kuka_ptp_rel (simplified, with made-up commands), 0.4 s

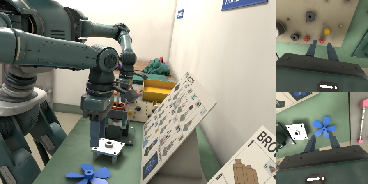R joints 92 74 -100 124 -94 82 -129, 361 -300 125, 1 1 -100, 1 -100 -1, 43. L joints 90 59 -114 129 -105 72 -108, 329 219 58, 0 0 -100, -1 -100 0, 35. Torso joints 377. Base. Camera 520 -864 421, -12 96 -27, 98 15 11

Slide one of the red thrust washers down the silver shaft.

L: PTP_REL {A1 -2.51, A2 -0.84, A3 -1.04, A4 -1.12, A5 -3.43, A6 -1.82, A7 0.95}
